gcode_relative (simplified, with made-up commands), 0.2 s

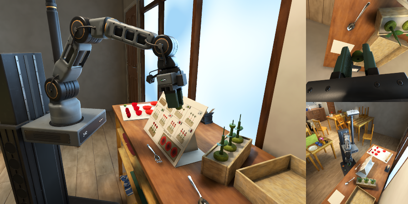R 603 -169 325, 21 -9 -97, 42 91 0, 24. Base. Camera 622 -752 500, -15 95 -28, 99 16 0

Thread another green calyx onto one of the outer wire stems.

G91 G1 X0.0 Y0.0 Z0.0 A0.0 B0.0 C0.0 S0.3
M100 (base) 16.7 0.9 6.5
